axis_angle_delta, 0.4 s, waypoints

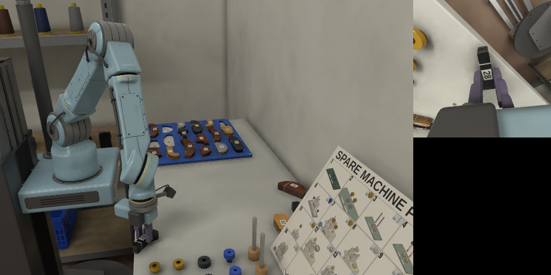R 299 -405 805, 0 0 -100, -83 56 0, 17. Base. Camera 350 -1164 1367, 13 92 -37, 99 -15 -3

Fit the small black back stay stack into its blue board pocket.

position: 0.2 0.4 3.0; rotation: 0.01 0.01 1.00 1.5; gripper: 0.9
base: 0.0 0.0 0.0
